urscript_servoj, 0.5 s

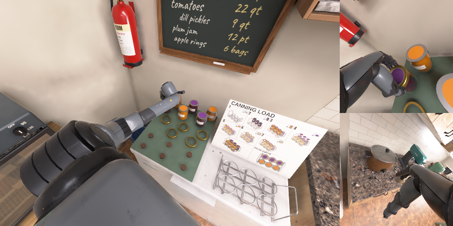R joints 75 134 -76 115 -90 57 -140, 427 -501 442, 2 -1 -100, 82 -57 2, 96, tips 17 -13 122, 29 106 123, 6 107 125, -18 107 121. L joints 19 38 -15 72 6 -69 70, 606 499 106, -1 2 -100, -56 -83 -1, 64, tips 18 -7 123, 27 -88 125, 6 -88 124, -14 -43 56. Torso joints 838. Base. Camera 107 48 741, 51 43 -75, 65 -76 0
servoj([1.3097, 2.3429, -1.3296, 2.0050, -1.5741, 0.9939, -2.4368]) # right
rq_move(0) # right
set_thumb([0.017, -0.013, 0.122]) # right
set_index([0.029, 0.106, 0.123]) # right
set_middle([0.006, 0.107, 0.125]) # right
set_ring([-0.018, 0.107, 0.121]) # right
servoj([0.3231, 0.6562, -0.2689, 1.2524, 0.0967, -1.2029, 1.2240]) # left
rq_move(84) # left
set_thumb([0.018, -0.007, 0.123]) # left
set_index([0.027, -0.088, 0.125]) # left
set_middle([0.006, -0.088, 0.124]) # left
set_ring([-0.014, -0.043, 0.056]) # left
set_torso([0.838])
set_base([0.000, 0.000, 0.0000])

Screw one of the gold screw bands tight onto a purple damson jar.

servoj([1.3086, 2.3323, -1.3231, 2.0027, -1.5808, 1.0014, -2.4277]) # right
servoj([0.2551, 0.9100, -0.3445, 1.2975, 0.8078, -0.7658, 0.2596]) # left
rq_move(124) # left
set_thumb([0.020, -0.043, 0.117]) # left
set_index([0.026, -0.071, 0.123]) # left
set_middle([0.006, -0.070, 0.121]) # left
set_base([0.000, 0.000, -0.0004])
